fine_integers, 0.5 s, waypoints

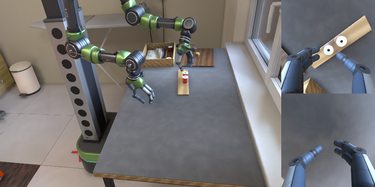R 377 -302 62, 40 0 -92, 88 -26 39, 30, tips 0 -24 145, 12 23 147, -12 23 147. L 561 10 87, 10 -8 -99, -64 -77 0, 43, tips 0 30 145, 12 -30 147, -12 -29 147. Base. Camera 595 -1218 729, -21 81 -55, 98 19 -11
37741,-30234,6168,22676,17317,4779,3024,0,-2404,14527,1152,2323,14680,-1152,2338,14676,56143,1044,8685,29113,-10517,1845,4288,0,3044,14546,1152,-2978,14668,-1152,-2928,14664,0,0,0

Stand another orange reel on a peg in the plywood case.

37731,-30227,6201,22668,17316,4771,3028,0,-2396,14531,1152,2348,14679,-1152,2417,14672,56198,945,4575,28989,-10644,2030,4259,0,2974,14578,1152,-3050,14665,-1151,-2903,14662,-3,1,1
